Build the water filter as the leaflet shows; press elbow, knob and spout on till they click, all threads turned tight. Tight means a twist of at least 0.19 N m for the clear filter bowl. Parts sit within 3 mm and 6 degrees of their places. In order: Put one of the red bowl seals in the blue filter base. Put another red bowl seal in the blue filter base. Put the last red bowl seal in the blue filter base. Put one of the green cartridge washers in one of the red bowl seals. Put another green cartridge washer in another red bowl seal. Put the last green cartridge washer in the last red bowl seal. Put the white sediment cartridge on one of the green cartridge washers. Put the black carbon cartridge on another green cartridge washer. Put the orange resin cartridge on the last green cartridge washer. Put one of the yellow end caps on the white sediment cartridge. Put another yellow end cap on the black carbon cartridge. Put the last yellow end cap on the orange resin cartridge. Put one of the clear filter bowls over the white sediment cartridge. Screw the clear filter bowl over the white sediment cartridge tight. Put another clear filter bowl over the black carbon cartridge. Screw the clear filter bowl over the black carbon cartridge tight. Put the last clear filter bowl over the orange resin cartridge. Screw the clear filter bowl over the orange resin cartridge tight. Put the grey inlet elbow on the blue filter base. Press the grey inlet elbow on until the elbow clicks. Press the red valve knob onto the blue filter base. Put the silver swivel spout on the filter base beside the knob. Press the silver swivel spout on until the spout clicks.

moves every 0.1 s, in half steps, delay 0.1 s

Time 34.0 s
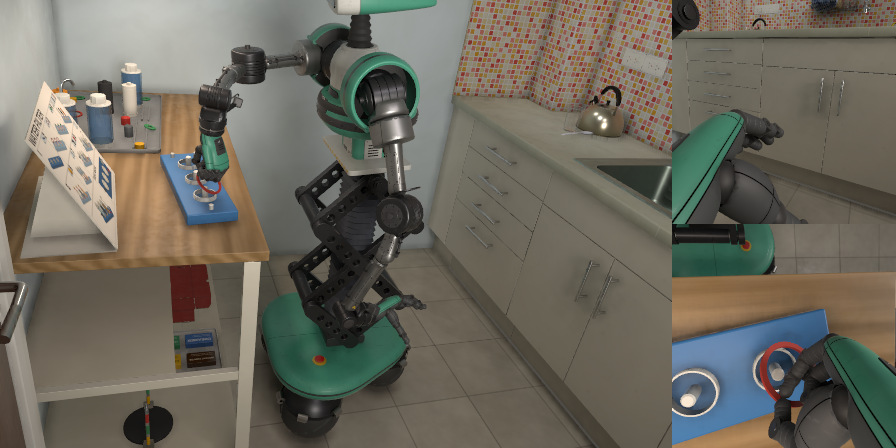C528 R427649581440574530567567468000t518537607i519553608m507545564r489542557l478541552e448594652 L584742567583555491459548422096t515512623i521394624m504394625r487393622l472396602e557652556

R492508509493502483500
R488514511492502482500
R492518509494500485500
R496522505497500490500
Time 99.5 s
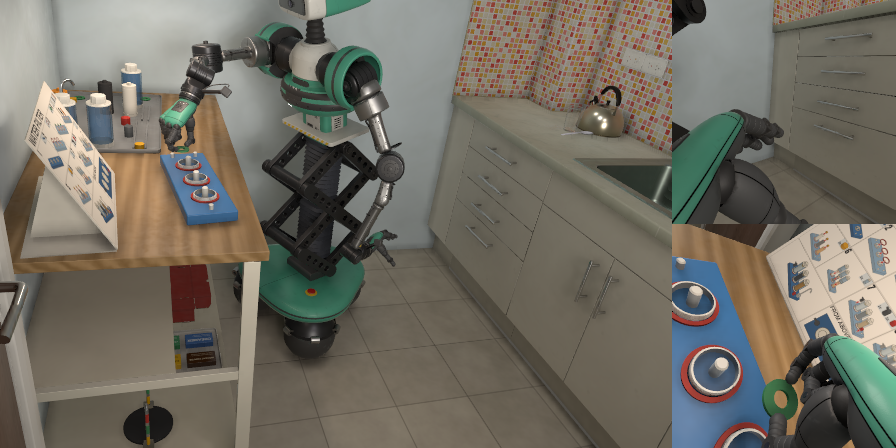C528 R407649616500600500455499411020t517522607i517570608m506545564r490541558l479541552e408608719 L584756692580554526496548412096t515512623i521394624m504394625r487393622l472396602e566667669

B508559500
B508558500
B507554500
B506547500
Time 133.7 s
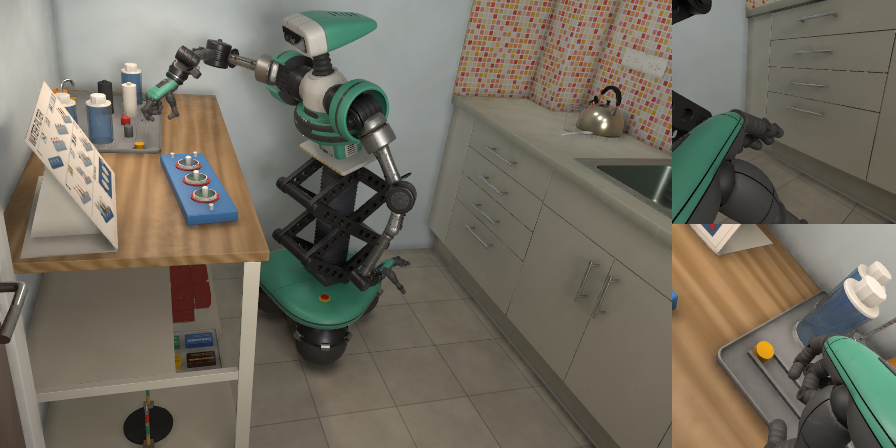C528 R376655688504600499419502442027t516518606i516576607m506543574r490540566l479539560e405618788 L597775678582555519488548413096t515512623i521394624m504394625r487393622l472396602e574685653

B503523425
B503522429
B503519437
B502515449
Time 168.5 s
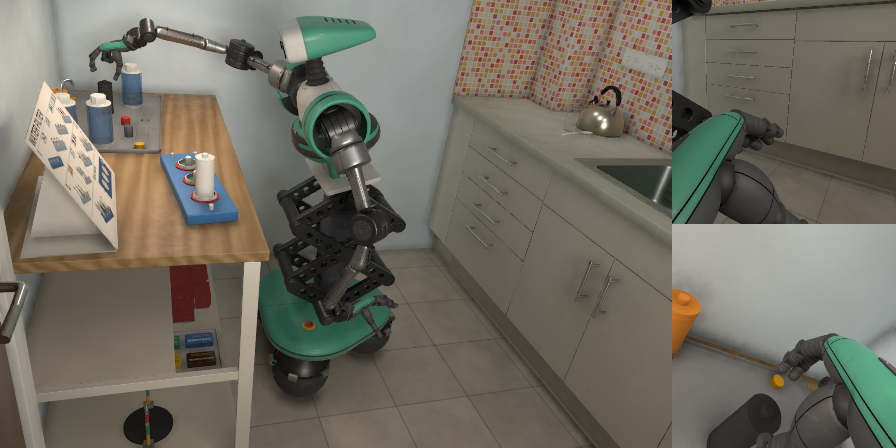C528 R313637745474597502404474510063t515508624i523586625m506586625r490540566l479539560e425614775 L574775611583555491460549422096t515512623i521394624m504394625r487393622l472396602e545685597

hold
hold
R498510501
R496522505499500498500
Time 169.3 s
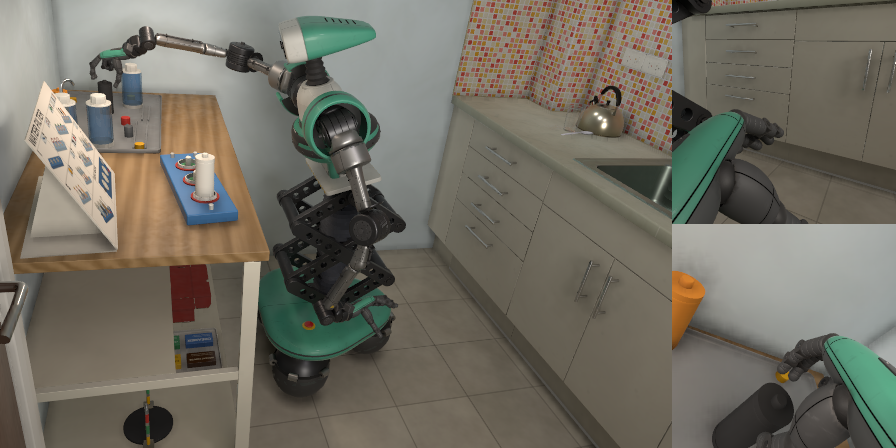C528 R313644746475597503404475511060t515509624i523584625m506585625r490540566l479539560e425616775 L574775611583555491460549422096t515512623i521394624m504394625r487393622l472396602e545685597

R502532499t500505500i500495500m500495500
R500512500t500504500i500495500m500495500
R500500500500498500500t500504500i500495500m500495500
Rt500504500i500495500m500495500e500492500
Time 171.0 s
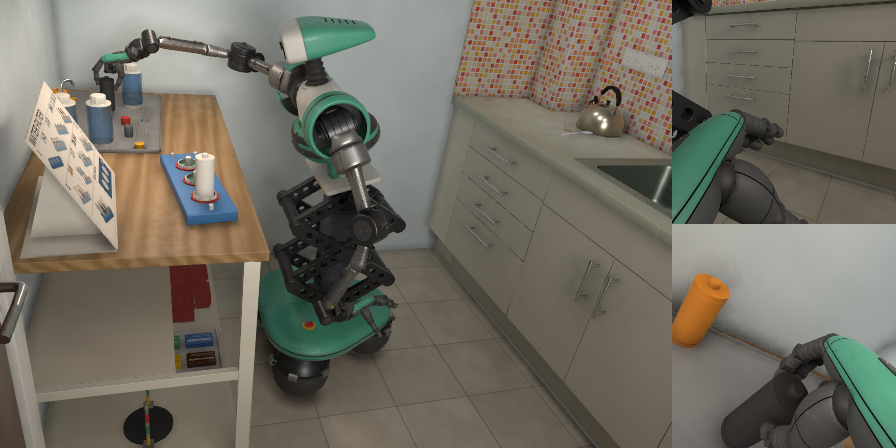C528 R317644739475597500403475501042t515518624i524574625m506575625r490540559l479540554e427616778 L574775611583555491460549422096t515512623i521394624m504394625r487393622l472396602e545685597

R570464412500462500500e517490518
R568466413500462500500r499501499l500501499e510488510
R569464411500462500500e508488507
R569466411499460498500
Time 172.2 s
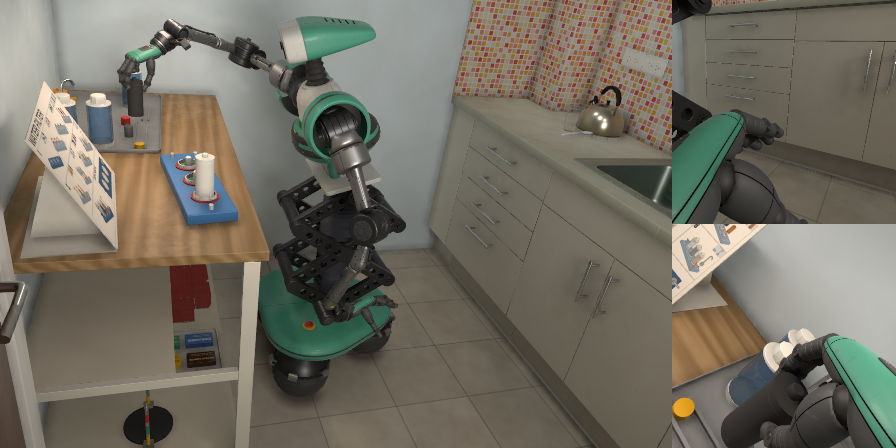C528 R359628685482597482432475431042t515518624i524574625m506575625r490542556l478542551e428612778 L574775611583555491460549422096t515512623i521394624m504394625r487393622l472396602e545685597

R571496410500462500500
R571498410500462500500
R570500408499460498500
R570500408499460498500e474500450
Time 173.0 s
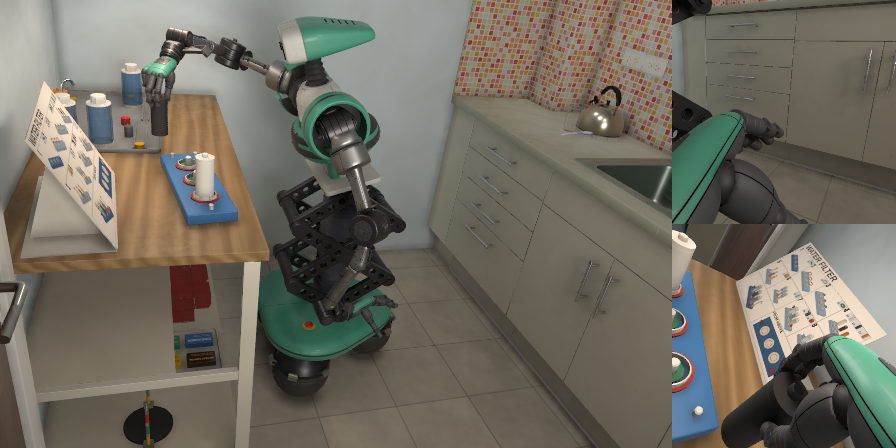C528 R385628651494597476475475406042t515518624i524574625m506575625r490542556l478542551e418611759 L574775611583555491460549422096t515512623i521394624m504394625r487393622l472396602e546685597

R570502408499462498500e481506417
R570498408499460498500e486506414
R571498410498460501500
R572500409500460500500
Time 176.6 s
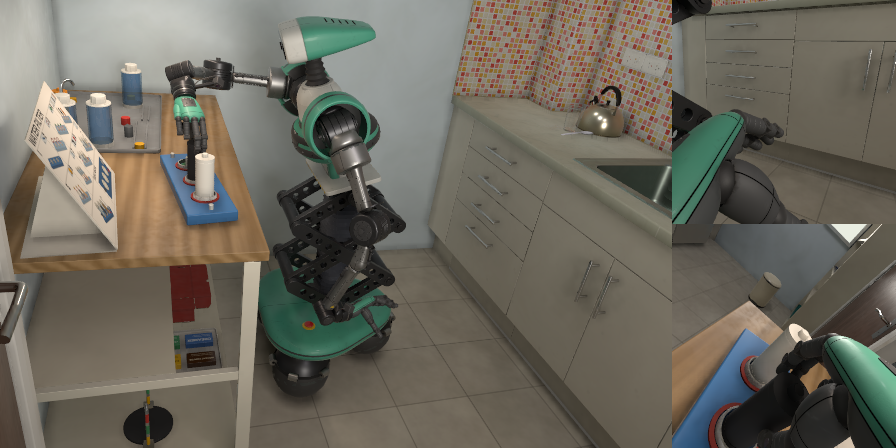C528 R421641605509597479539477411057t515510624i524582625m506582625r490540562l478539555e415619715 L574775611583555491460549422096t515512623i521394624m504394625r487393622l472396602e546685597

R497454504t500498500i500503500m500503500r500500502l500501503
R485434522501506502500t500496500i500504500m500504500r500500502l500500502e502460515
R470428544503510505500r500500502e499450535
R452440570504516507500r500500502
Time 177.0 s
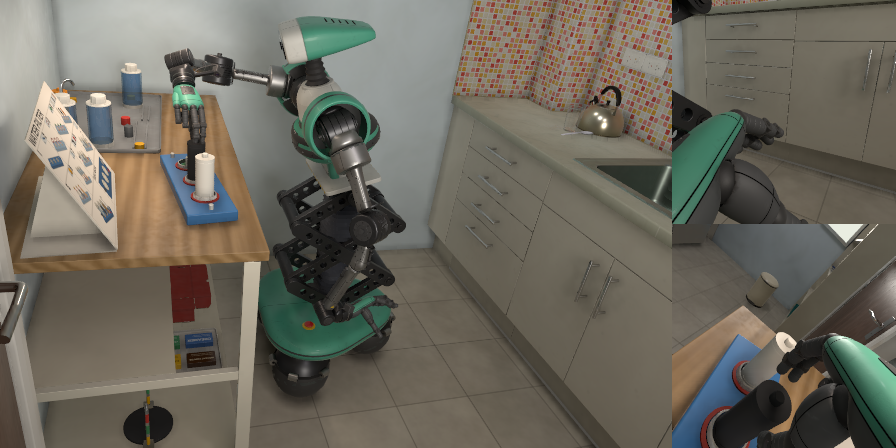C528 R419632607508597479537478410061t515509624i524585625m506585625r490540564l478539559e415615715 L574775611583555491460549422096t515512623i521394624m504394625r487393622l472396602e545685597

R444464584505518509500
R435478592505520509500
R435482592505520509500e498484582
R436484591507520508500
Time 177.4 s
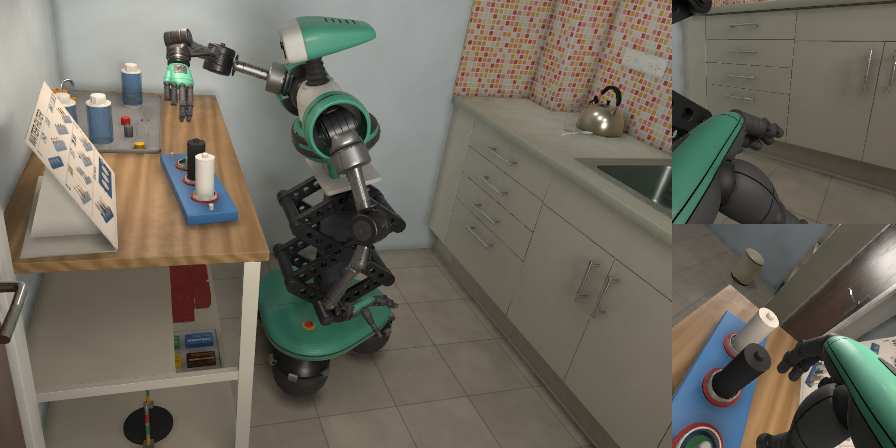C528 R407625624500598481527482405064t515507624i524586625m506586625r490540566l478539559e414610729 L574775611583555491460549422096t515512623i521394624m504394625r487393622l472396602e545685597

R436488591508520509500
R435492592508520509500
R435496592508520509500e512496569
R436498594508520509500e515494567
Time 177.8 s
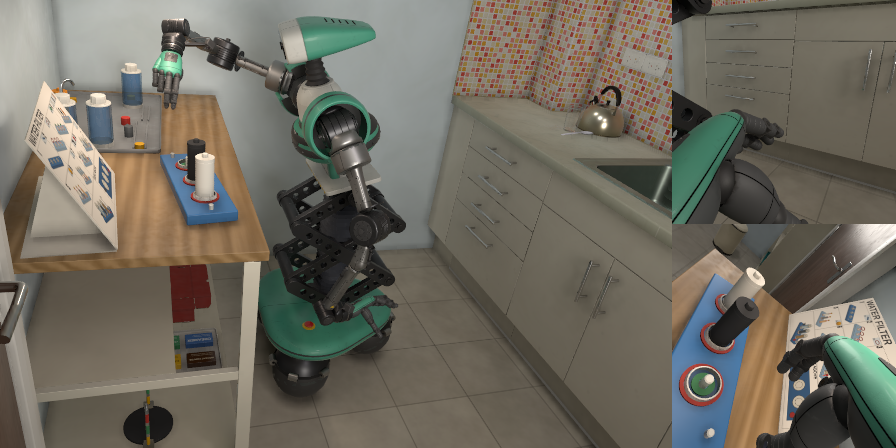C528 R396623640492599485516487402064t515507624i524586625m506586625r490540566l478539559e415608744 L574775611583555491460549422096t515512623i521394624m504394625r487393622l472396602e546685597

R436498594508522509500e517494562
R435498592505522509500e517500559
R435500592505520509500
R435500592508520509500
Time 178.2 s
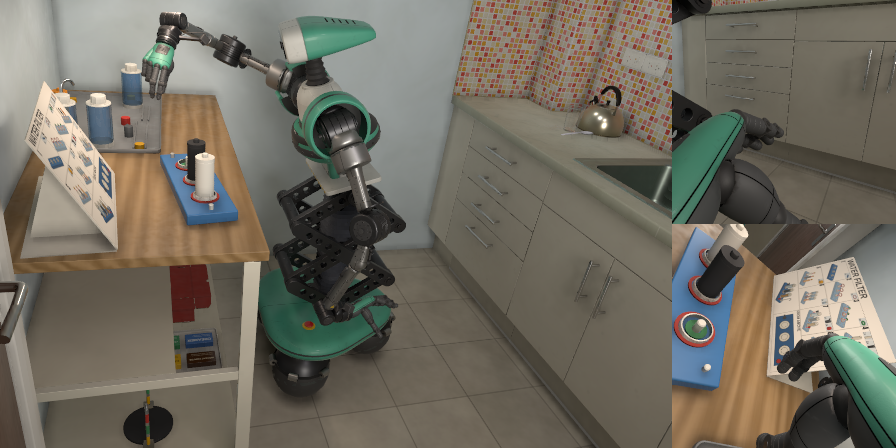C528 R381622662484598492500491400064t515507624i524586625m506586625r490540566l478539559e418608757 L574775611583555491460549422096t515512623i521394624m504394625r487393622l472396602e545685597

R437498588508520509500
R449498572507518508500
R462500556503512505500
R480500530502506503500
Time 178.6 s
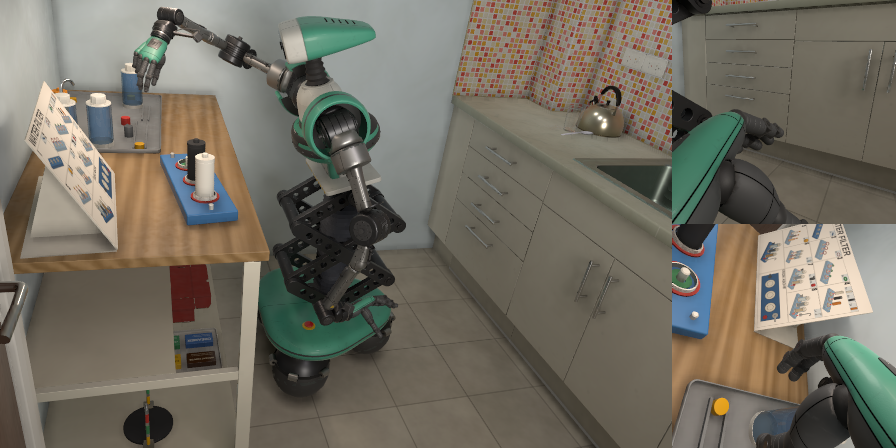C528 R370623678478598498487495401064t515507624i524586625m506586625r490540566l478539559e421609766 L574775611583555491460548422096t515512623i521394624m504394625r487393622l472396602e545685597

hold
hold
hold
hold
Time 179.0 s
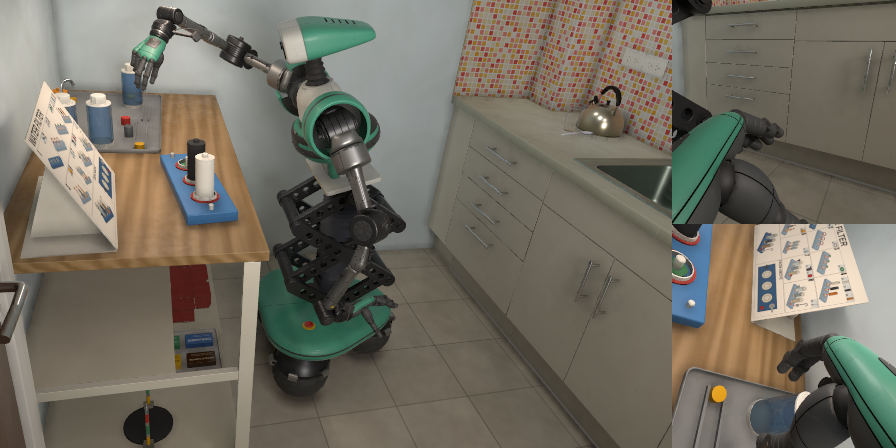C528 R368623681477597499486496401064t515507624i524586625m506586625r490540566l478539559e422610768 L574775611583555491460549422096t515512623i521394624m504394625r487393622l472396602e545685597

B500499501
B499494508
B497484521
B495471537
B494460551
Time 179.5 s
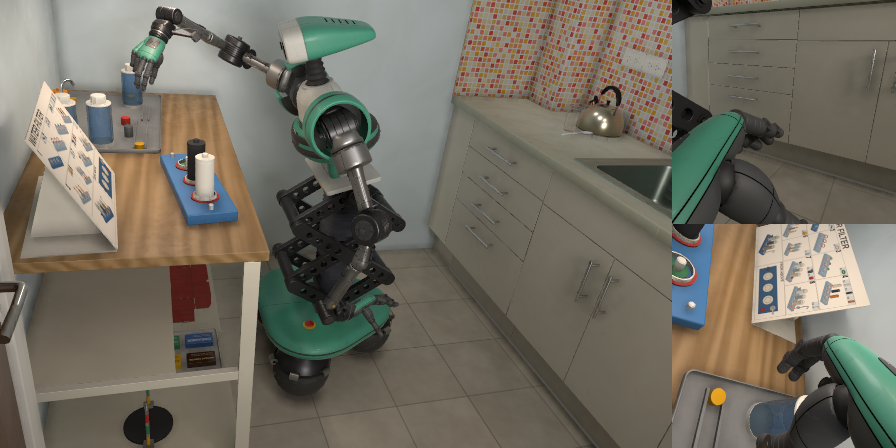C528 R368623679477597499487496401064t515507624i524586625m506586625r490540566l478539559e420610768 L575775613583555492461549422096t515512623i521394624m504394625r487393622l472396602e547685600

B494451563
B494446570
B493443573
B493444572
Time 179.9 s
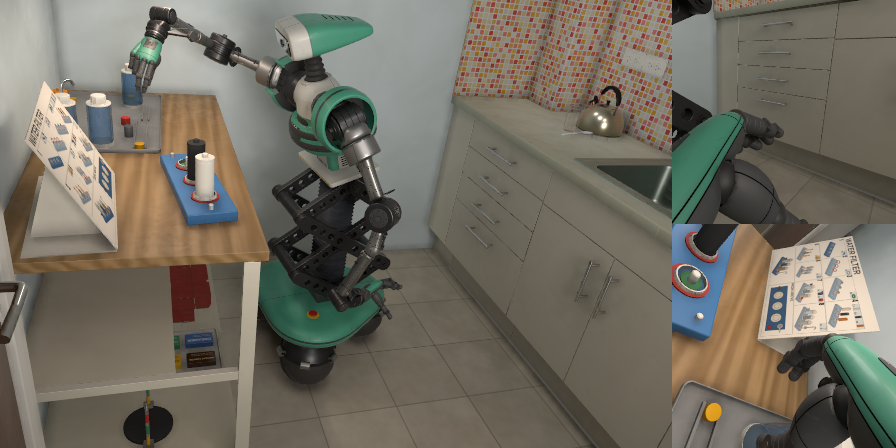C528 R368622673477597495505496400064t515507624i524586625m506586625r490540566l478539559e405610768 L584775643584555507475549416096t515512623i521394624m504394625r487393622l472396602e558685623

B494448568
B495455559
B495464547
R500500496 B496476532
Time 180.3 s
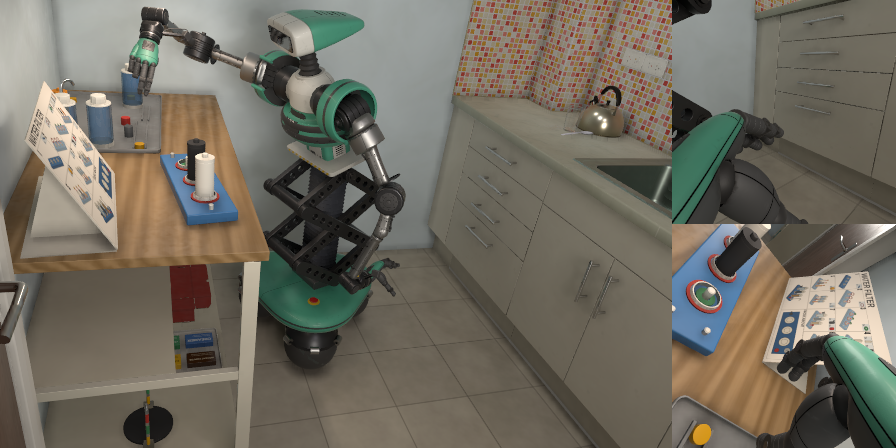C528 R370622665479597490523496403064t515507624i524586625m506586625r490540566l478539559e388610765 L587775676581555522491548413096t515512623i521394624m504394625r487393622l472396602e566685652

B498488516
hold
hold
hold
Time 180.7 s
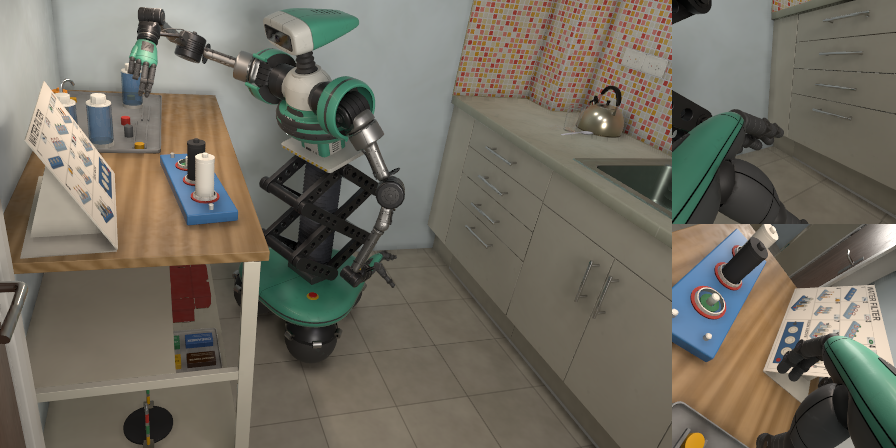C528 R370622662479597489529496404064t515507624i524586625m506586625r490540566l478539559e383610764 L586775686579555527496548413096t515512623i521394624m504394625r487393622l472396602e567685661

hold
hold
hold
hold
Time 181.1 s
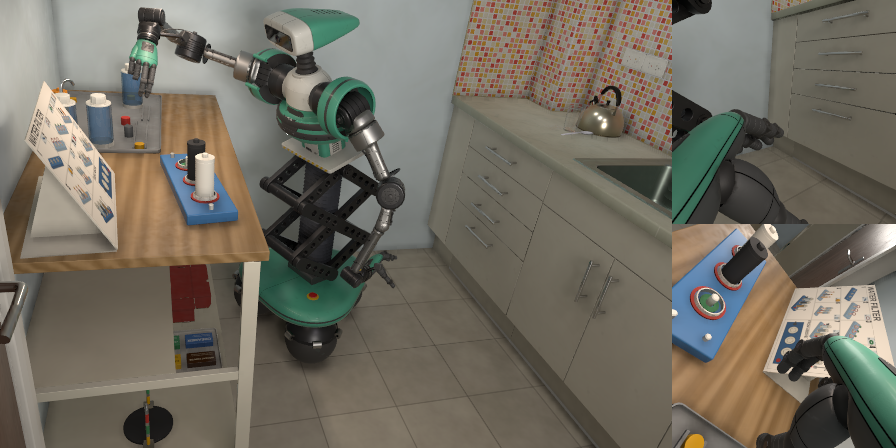C528 R370622662479597489529496404064t515507624i524586625m506586625r490540566l478539559e383610764 L587775686579555527496548413096t515512623i521394624m504394625r487393622l472396602e567685661

R487500519501504502500
R471498542500510504500
R450498570500516509500
R437498588501520511500
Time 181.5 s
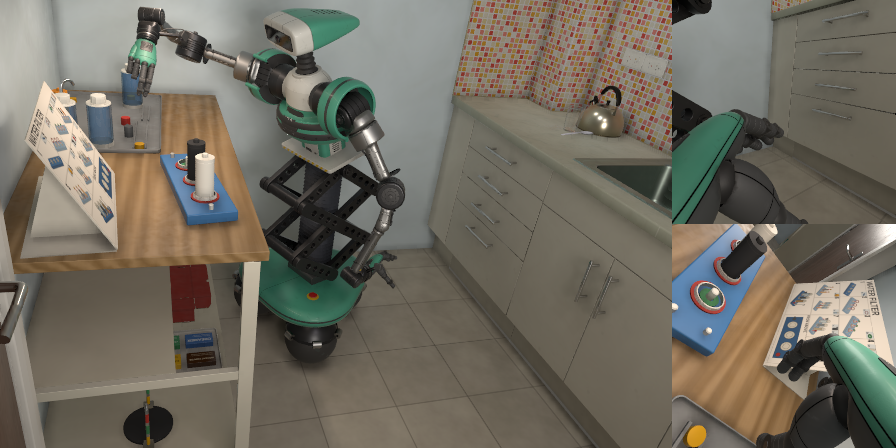C528 R368623666478597490526496404064t515507624i524586625m506586625r490540566l478539559e383610767 L587775686579555527496549413096t515512623i521394624m504394625r487393622l472396602e567685661

R427500594502524512500e512506569
R420498591502524512500e514506566
R415498582502524512500e513506552
R407500575502524512500e510508538
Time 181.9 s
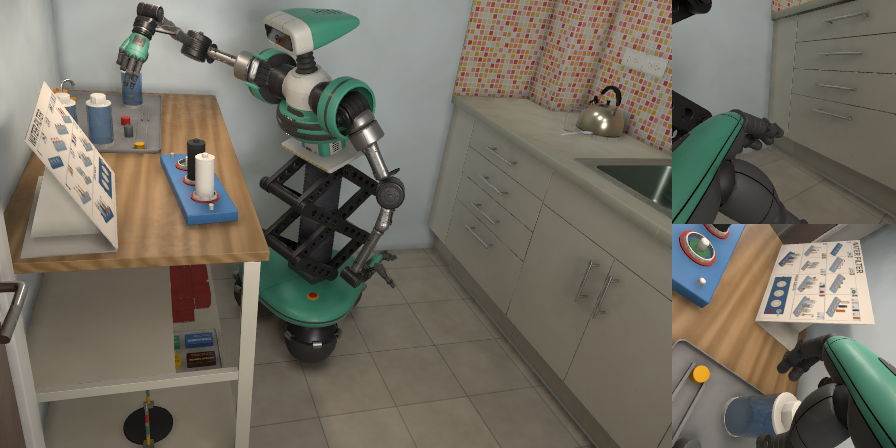C528 R354622684469595495511499401064t515507624i524586625m506586625r490540566l478539559e385612781 L587775686579555527496548413096t515512623i521394624m504394625r487393622l472396602e567685661

R398498564502522512500
R394500555503518510500
R389502544502516508500
R386502534502514508500
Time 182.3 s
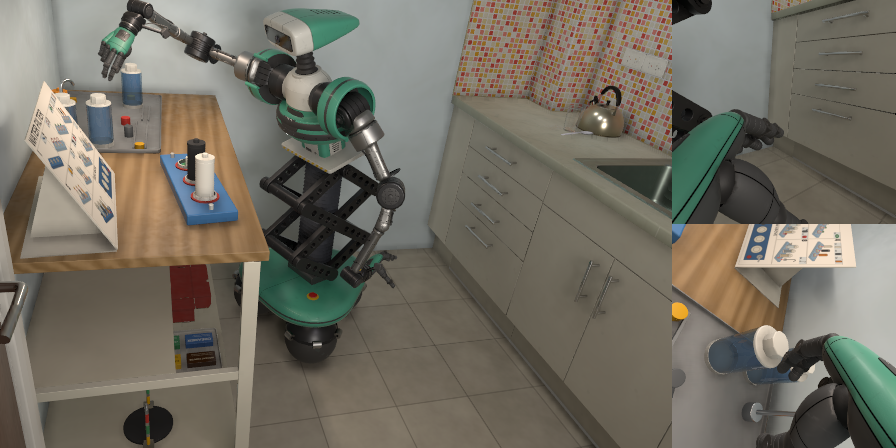C528 R334622698462592502497500400064t515507624i524586625m506586625r490540566l478539559e386613785 L587775686579555527496548413096t515512623i521394624m504394625r487393622l472396602e567685661

R384500526500514509500
R383498520500514509500
R382500518500514509500e486480434
R387504516502514508500e493478426
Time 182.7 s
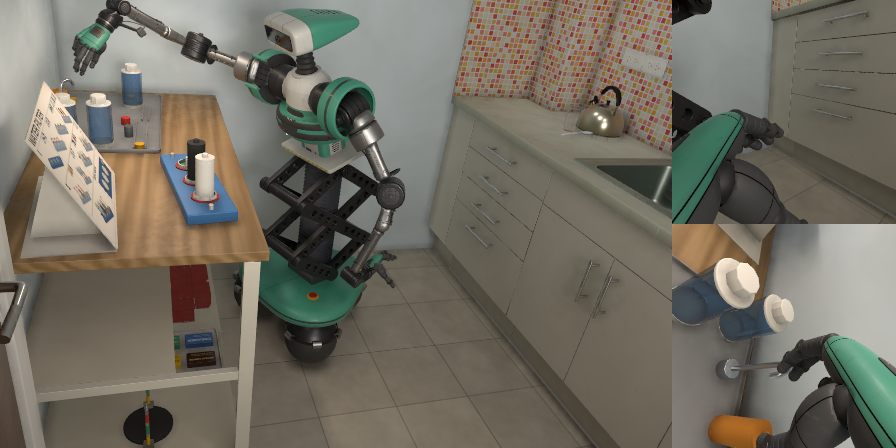C528 R311622704458591506487500401064t515507624i524586625m506586625r490540566l478539559e384613778 L587775686579555527496548413096t515512623i521394624m504394625r487393622l472396602e567685661

R408532513501518511500
R435562507502520512500
R464574505501516511500
R487562501
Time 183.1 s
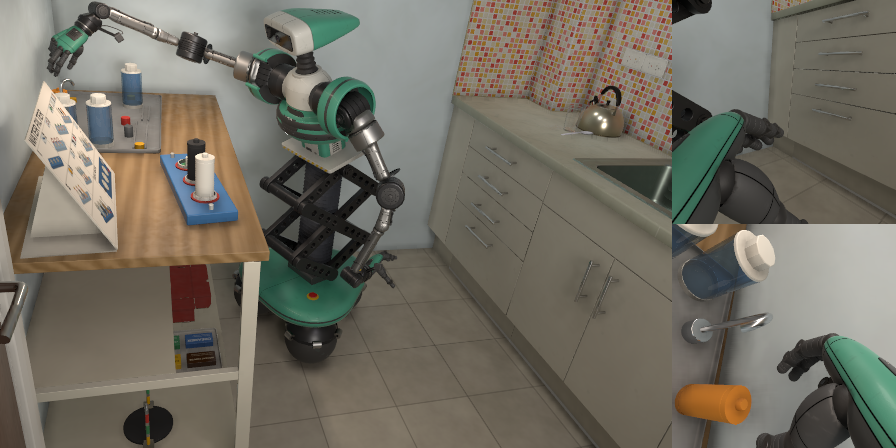C528 R292629707454588513475501403064t515507624i524586625m506586625r490540566l478539559e383612768 L587775686579555527496549413096t515512623i521394624m504394625r487393622l472396602e567685661

R499536498
hold
hold
R502500499
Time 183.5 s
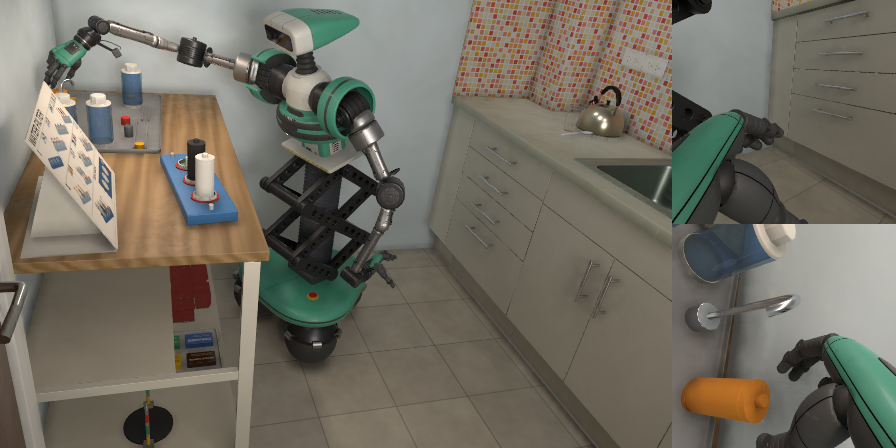C528 R290637708452587514472500404064t515507624i524586625m506586625r490540566l478539559e382616770 L587775686579555527496548413096t515512623i521394624m504394625r487393622l472396602e567685661

hold
R500506500
R497516499
R495530498
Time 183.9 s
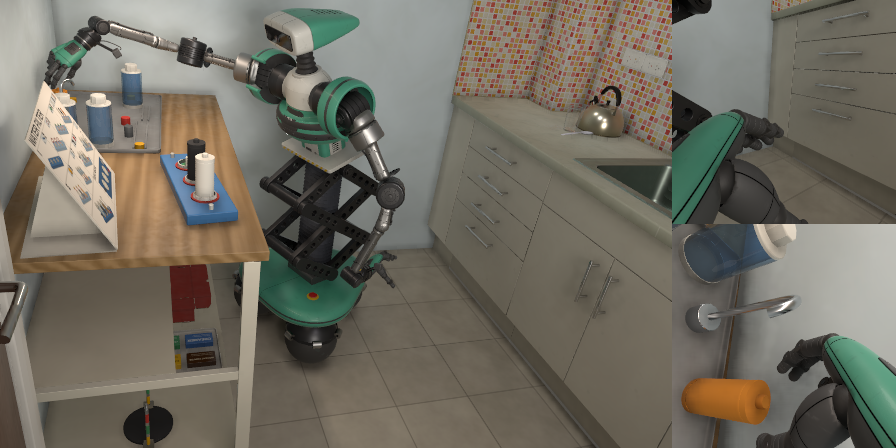C528 R290637708452587514472500404064t515507624i524586625m506586625r490540566l478539559e382616771 L587775686579555527496549413096t515512623i521394624m504394625r487393622l472396602e567685661

R495540498
R497548499t500505500i500495500m500495500
R500550500
R501542502t500505500i500495500m500495500
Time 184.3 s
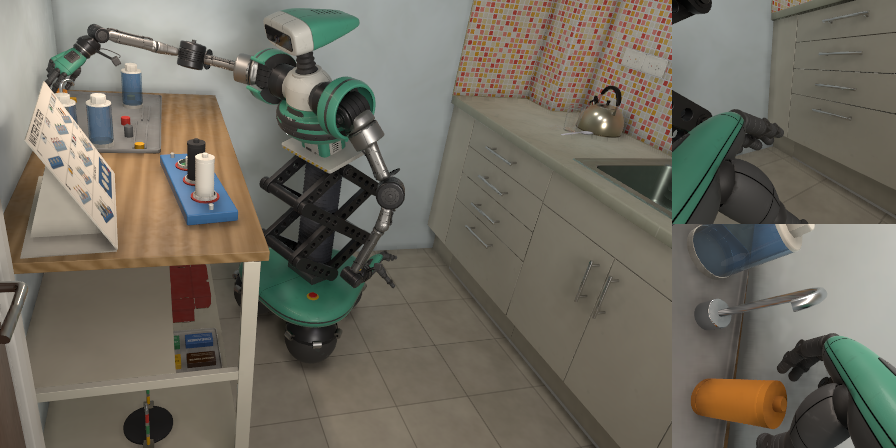C528 R289645707452587514472500404062t515508624i524585625m506585625r490540566l478539559e382619771 L587775686579555527496549413096t515512623i521394624m504394625r487393622l472396602e567685661

R501522502t500504500i500495500m500495500
Rt500504500i500495500m500495500
Rt500504500i500495500m500495500
Rt500504500i500495500m500495500
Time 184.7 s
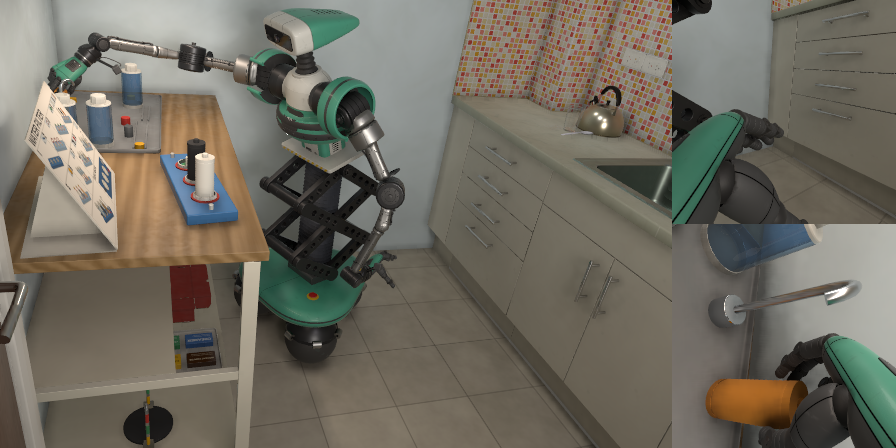C528 R289650707452587514472500404049t515514624i524578625m506578625r490540566l478539559e382621773 L587775686579555527496549413096t515512623i521394624m504394625r487393622l472396602e567685661

Rt500504500i500495500m500495500
Rt500499500i500495500m500499500
Rt500505499i500498499m500498499
Rt501514498i499495499m500495498r500501498l501501498
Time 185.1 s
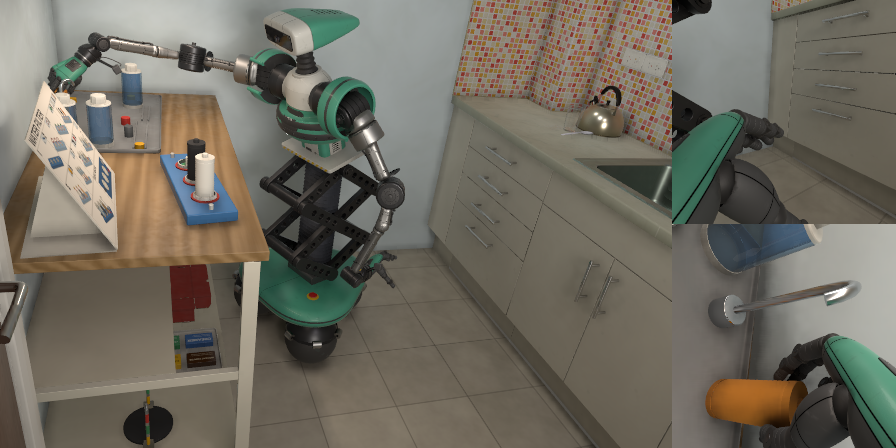C528 R289650707452587514472500404044t515515625i524574626m506575626r490540566l478539559e382621773 L587775686579555527496549413096t515512623i521394624m504394625r487393622l472396602e567685661

Rt502523495i499492498m500491497r500500497
Rt502522495i499491498m500491497l501500497
R500494500t501522495i499489498m500489497r500500497l500500497
R500476500t501521496r500500497e501484497
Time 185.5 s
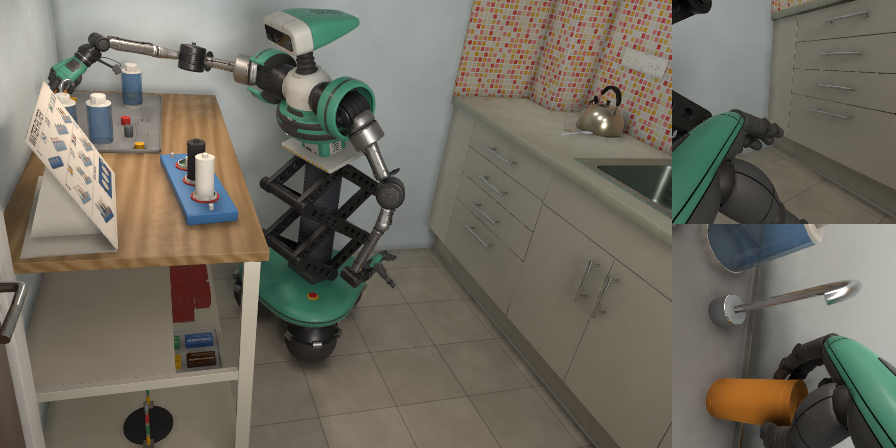C528 R289650708452587514472500404041t515518624i524574625m506574625r490540563l479540557e382621773 L587775686579555527496548413096t515512623i521394624m504394625r487393622l472396602e567685661

R502448499i498488498r500500497l500500498
R508414498499500503500r500500497l501501498
R519394496
R551408497500490500500r500501497l500501498
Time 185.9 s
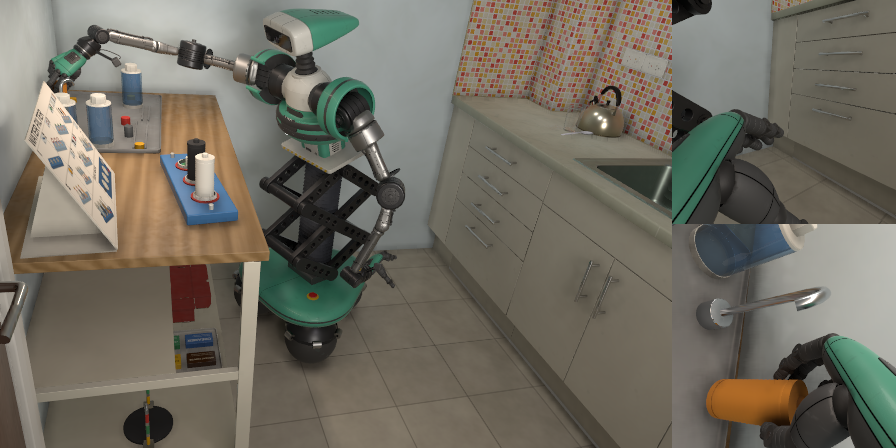C528 R289642707452587514472500404041t515518624i524573625m506574625r490540560l479540554e382617771 L586775686579555527496549413096t515512623i521394624m504394625r487393622l472396602e567685661

R585438491500478500500
R609472489500470500500
R617490487500470500500i499489498r499501499l500501498e517506571
R621500487502470499500
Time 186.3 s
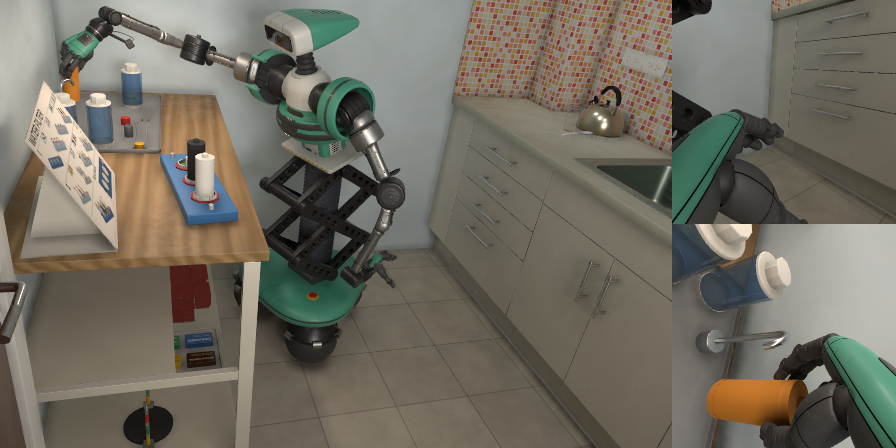C528 R303628705450586508484500401041t515517624i524573625m506574625r490541557l479541552e384615779 L587775686579555527496549413096t515512623i521394624m504394625r487393622l472396602e567685661

R623500486501470497500
R623502486501470497500r500502499
R621502487501470497500
R620502485499468498500
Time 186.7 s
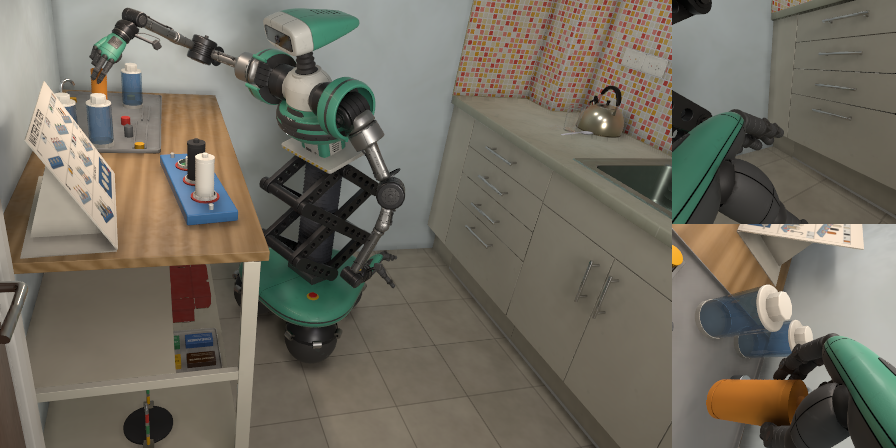C528 R327628702449586498504500400041t515517624i524573625m506574625r490542556l478542551e388617791 L587775686579555527496549413096t515512623i521394624m504394625r487393622l472396602e567685661

R622500484499468498500
R623500481499468498500
R620500476501468497500
R617502466501468497500e501494502
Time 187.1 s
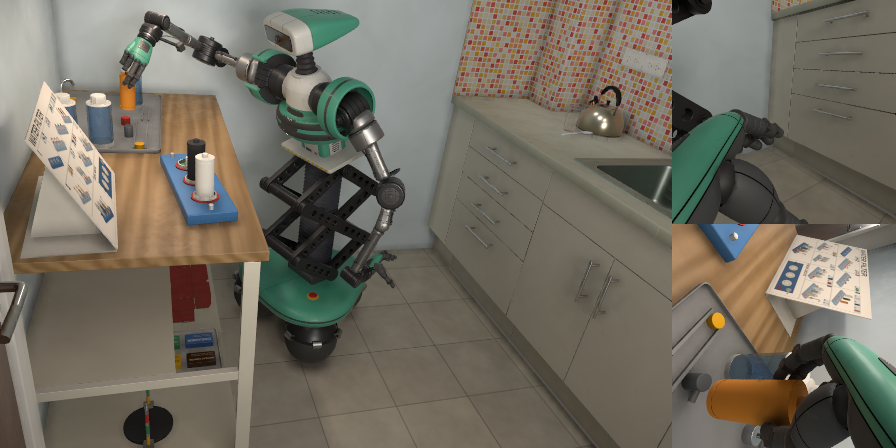C528 R351628698450586487525500403041t515517624i524573625m506574625r490543556l478542551e392619798 L587775686579555527496548413096t515512623i521394624m504394625r487393622l472396602e567685661

R612502455501466497500e493490488
R605500443499464498500e485488469
R595502433502462499500e476488454
R584502421502460499500e471486436
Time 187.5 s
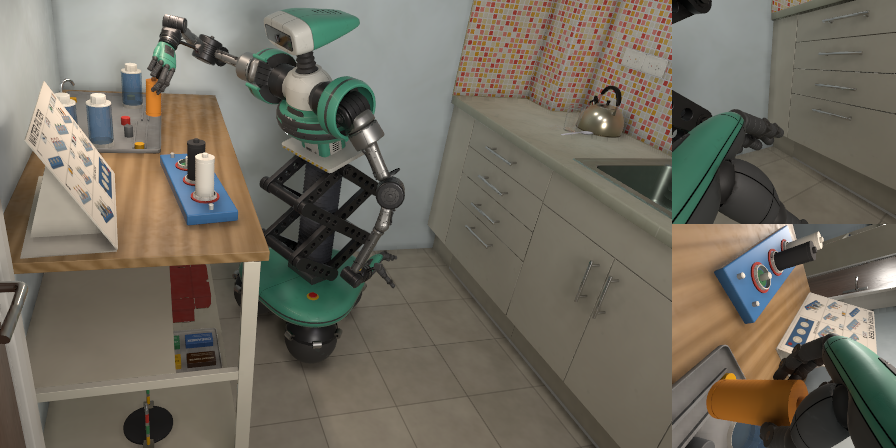C528 R371628691454586478544501410041t515517624i524573625m506574625r490543556l478542551e391617796 L587775686579555527496548413096t515512623i521394624m504394625r487393622l472396602e566685661

R576500411500460500500e469486421
R568500404499460498500e471486408
R558498399499460498500
R553498394500460500500
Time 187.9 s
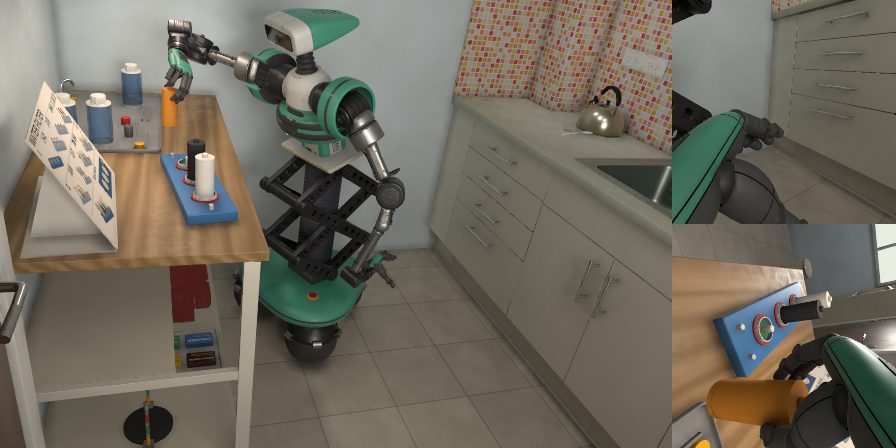C528 R389629672463586466569501427041t515517624i524573625m506574625r490543556l478542551e385614781 L587775686579555527496549413096t515512623i521394624m504394625r487393622l472396602e567685661

R550500394500462500500
R550500394500462500500e499496384
R550500394497462499500e509494382
R550500394498462501500e520496381
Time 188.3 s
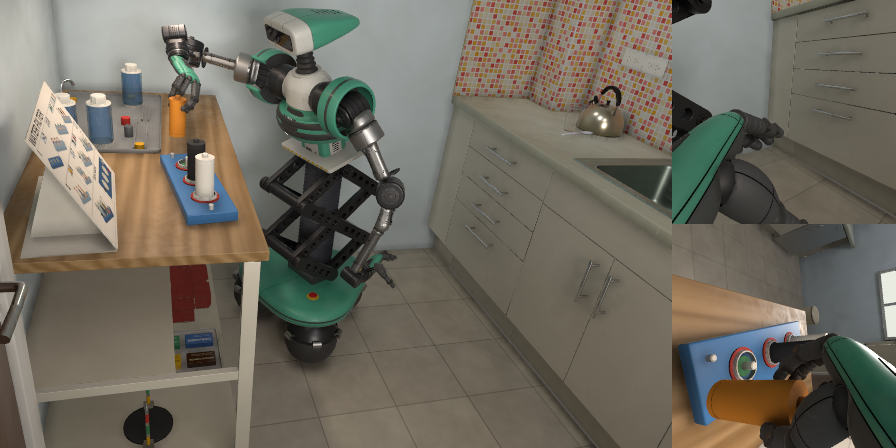C528 R399629650474587458586501449041t515517624i524573625m506574625r490543556l478542551e382613757 L587775686579555527496549413096t515512623i521394624m504394625r487393622l472396602e567685661

R547502400498466501500e528500383
R531518429500476500500e523512418
R516532463500488500500e511516462
R504526491
